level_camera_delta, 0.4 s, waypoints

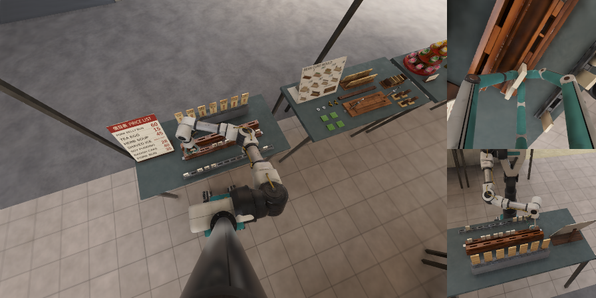R -233 1063 397, 0 100 0, 34 0 -94, 14, tips 0 -13 200, 11 6 199, -12 6 199. Base. Camera 1159, 0 93 36, 100 0 0

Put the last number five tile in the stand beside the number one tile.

R500517499500499500486t500504499i498497499m502497499 B500500500
